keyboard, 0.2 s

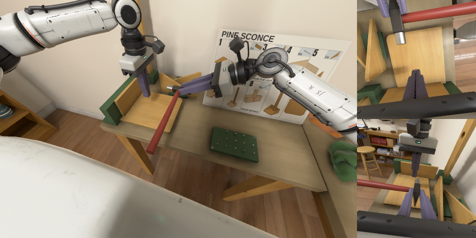R 20 284 364, -83 50 24, 28 0 96, 21. L -132 328 392, -2 100 1, -29 1 -96, 1. Base. Head 20 52. Camera 415, 0 79 62, 100 0 0

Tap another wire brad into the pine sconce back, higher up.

R> a42 f11 w14 x20 L> a43 r9 w10 j1 x1
